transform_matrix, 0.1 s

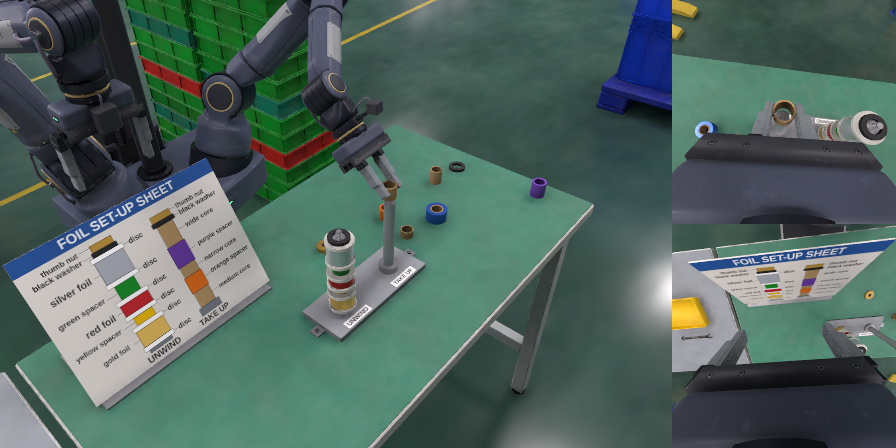R 372 -246 1215, 0 0 -100, 0 100 0, 110. L 586 178 1032, 71 4 -71, 5 -100 0, 30. Base. Camera 1154 -540 1699, -55 54 -64, 73 68 -4
right matrix: -1.000 0.002 -0.001 0.372 0.002 1.000 0.001 -0.246 0.001 0.001 -1.000 1.215; gripper: 0.110
left matrix: 0.705 0.049 0.707 0.586 0.033 -0.999 0.036 0.178 0.708 -0.002 -0.706 1.032; gripper: 0.030
base: 0.000 0.000 0.000

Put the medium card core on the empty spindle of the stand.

right matrix: -1.000 0.002 0.000 0.372 0.002 1.000 0.001 -0.246 0.000 0.001 -1.000 1.215
left matrix: 0.705 0.049 0.707 0.587 0.033 -0.999 0.037 0.178 0.708 -0.003 -0.706 1.013; gripper: 0.028
